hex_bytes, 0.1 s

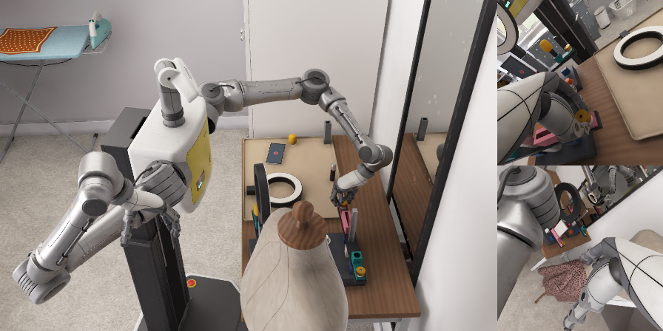R -280 945 844, -8 97 -21, 88 17 45, 104, tips 9 -10 133, 25 112 135, 7 113 135, -11 113 131. L 303 1363 1355, 1 100 -5, 98 0 19, 23, tips 15 -31 134, 25 -69 135, 7 -71 135, -11 -43 66. Base. Camera 1515, -2 65 76, 100 4 0

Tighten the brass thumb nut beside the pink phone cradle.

8008008008008008000008008008008008008008008008008008008007FF8078017FE7FDA9AEC28008008008008008008008008008007F97F2800800800
